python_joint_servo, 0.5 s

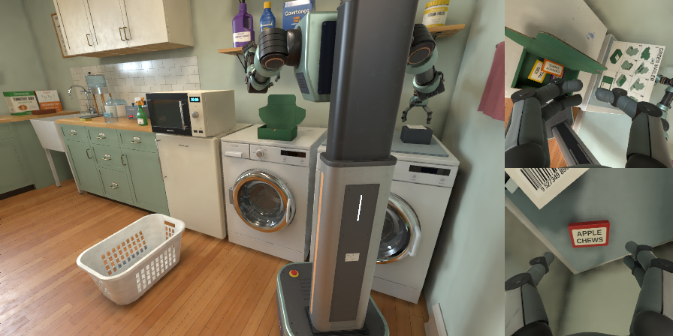R joints 44 45 48 26 -89 -65, 553 -667 953, 12 -16 -98, 80 59 0, 105, tips 0 -62 146, 12 61 147, -12 61 146. L joints 65 7 63 45 -111 104, 687 151 1180, 19 -61 -77, -12 -79 60, 16, tips 0 17 130, 12 -16 130, -12 -16 131. Torso joints 745. Base. Camera -786 347 1195, 94 -3 -35, -4 -100 -3
right.servo_j([0.776, 0.780, 0.837, 0.451, -1.561, -1.141])
right.gripper.move(0.105)
right.move_thumb(0.000, -0.062, 0.146)
right.move_index(0.012, 0.061, 0.147)
right.move_middle(-0.012, 0.061, 0.146)
left.servo_j([1.142, 0.116, 1.097, 0.790, -1.935, 1.823])
left.gripper.move(0.016)
left.move_thumb(0.000, 0.017, 0.130)
left.move_index(0.012, -0.016, 0.130)
left.move_middle(-0.012, -0.016, 0.131)
torso.move(0.745)
base.move(0.000, 0.000, 0.000)

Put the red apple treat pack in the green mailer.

right.servo_j([0.771, 0.742, 0.710, 0.434, -1.428, -1.197])
right.move_thumb(0.000, -0.061, 0.146)
left.servo_j([1.142, 0.116, 1.096, 0.790, -1.935, 1.823])
